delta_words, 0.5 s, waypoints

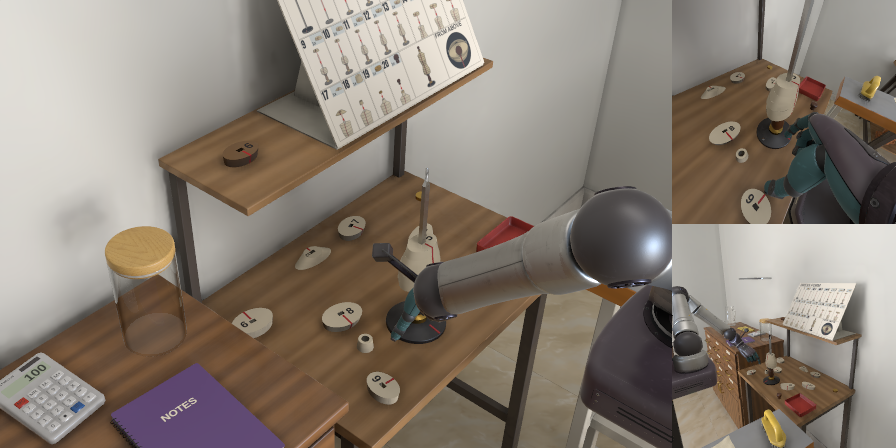R 118 948 1015, -34 92 20, 51 0 86, 51, tips 15 2 125, 15 91 125, 6 44 74, -10 40 66, -21 39 59. Base. Camera 1070, 0 60 80, 100 0 0

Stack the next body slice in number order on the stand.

R left 19 down 41 near 35 ccw 36 tipright 3 open 1t500500500m500500500r500500500l500500500 B500500500
